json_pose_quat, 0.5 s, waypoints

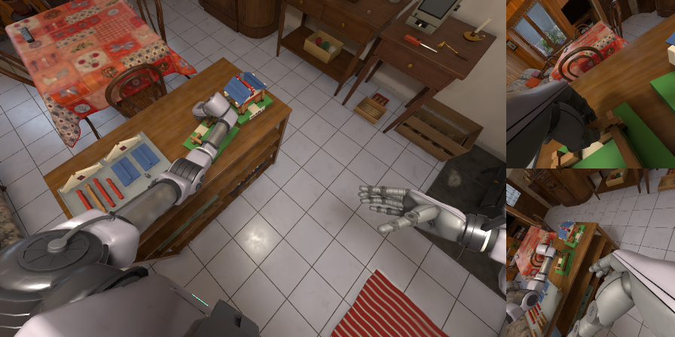R 399 -174 427, -50 80 -33, 77 24 -59, 96, tips 15 -12 123, 26 105 124, 5 106 125, -16 106 122, -40 102 103. L 580 504 91, 0 7 -100, -7 -99 -7, 8, tips 15 -34 124, 21 -57 126, 5 -58 125, -12 -43 56, -28 -40 51. Base. Head 30 69. Camera 209 28 838, 32 18 -93, 50 -87 0
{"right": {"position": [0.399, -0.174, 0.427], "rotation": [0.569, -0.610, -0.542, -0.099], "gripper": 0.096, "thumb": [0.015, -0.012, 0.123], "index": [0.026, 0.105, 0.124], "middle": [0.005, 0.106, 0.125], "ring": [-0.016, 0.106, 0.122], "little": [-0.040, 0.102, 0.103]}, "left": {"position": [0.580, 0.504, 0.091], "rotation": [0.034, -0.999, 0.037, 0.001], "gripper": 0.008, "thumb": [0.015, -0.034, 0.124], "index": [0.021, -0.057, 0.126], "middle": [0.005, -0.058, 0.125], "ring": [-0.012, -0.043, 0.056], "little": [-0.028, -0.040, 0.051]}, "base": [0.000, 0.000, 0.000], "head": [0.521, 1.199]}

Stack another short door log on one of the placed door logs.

{"left": {"position": [0.580, 0.506, 0.090], "rotation": [0.032, -0.999, 0.032, 0.000], "gripper": 0.000, "thumb": [0.018, -0.063, 0.112], "index": [0.020, -0.040, 0.119], "middle": [0.005, -0.046, 0.119]}}
